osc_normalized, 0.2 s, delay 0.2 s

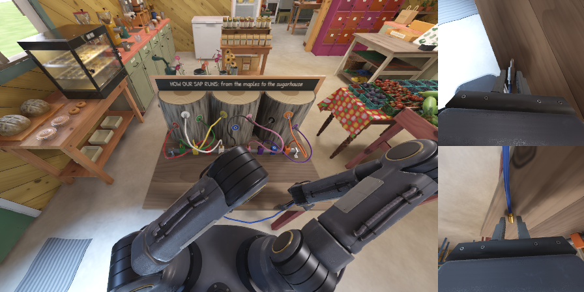R 324 -416 24, 26 -43 -86, 86 51 1, 23. L 299 88 24, 24 51 -83, 90 -43 0, 23. Base. Head 0 50. Camera 49 -3 772, 64 0 -77, 0 -100 0

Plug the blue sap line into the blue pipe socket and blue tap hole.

[-0.003, 0.002, -0.007, 0.000, 0.000, 0.000, 0.58, 0.000, -0.005, -0.010, 0.000, 0.000, 0.000, 0.58, 0.000, 0.000, 0.000, 0.000, 0.000]
